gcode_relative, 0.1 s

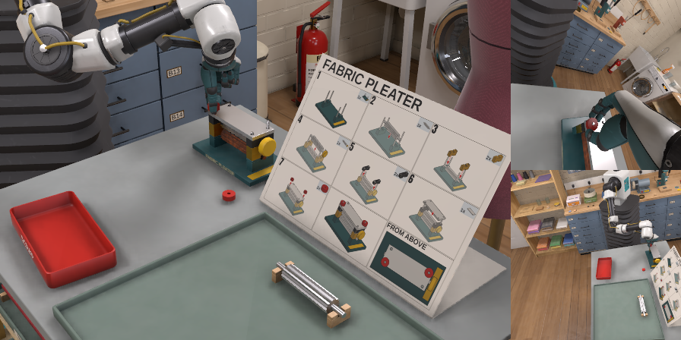R 426 -335 114, 0 0 -100, 2 100 0, 21, tips 17 28 124, 24 63 126, 7 65 126, -10 43 56, -22 42 51. Base. Camera 429 -1702 786, 5 85 -52, 100 -6 0

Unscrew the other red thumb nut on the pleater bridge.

G91 G1 X-0.1 Y-0.4 Z0.2 A0.2 B0.0 C-10.9 S32.5
M100 (thumb) -0.9 -4.1 1.0
M100 (index) -0.8 6.6 0.0
M100 (middle) -0.7 4.2 -0.1
M100 (ring) 0.1 -1.2 2.1
M100 (little) -0.4 -1.0 1.1
M100 (base) 0.3 0.0 0.0
